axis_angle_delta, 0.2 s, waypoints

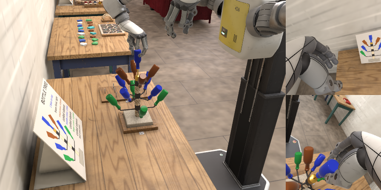R 575 5 1140, -3 1 -100, -70 72 2, 25, tips 15 27 134, 26 69 136, 7 68 135, -11 47 60. L 529 383 1345, 7 -16 -99, -91 -42 0, 39, tips 14 -23 134, 26 -78 136, 7 -78 136, -11 -43 71. Base. Camera 825 1168 1577, -20 -85 -48, -97 22 1

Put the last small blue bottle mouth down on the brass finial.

right position: -0.1 0.0 -1.9; rotation: -0.15 -0.98 0.15 0.1; gripper: 1.0; thumb: 0.1 1.2 -0.2; index: -0.1 -0.7 -0.2; middle: 0.0 -0.4 -0.2; ring: 0.0 -0.1 0.0
left position: 0.0 0.0 0.0; rotation: 0.75 -0.66 0.02 0.1; thumb: 0.0 0.0 0.0; ring: 0.0 -0.1 0.0
base: 0.0 0.0 0.0
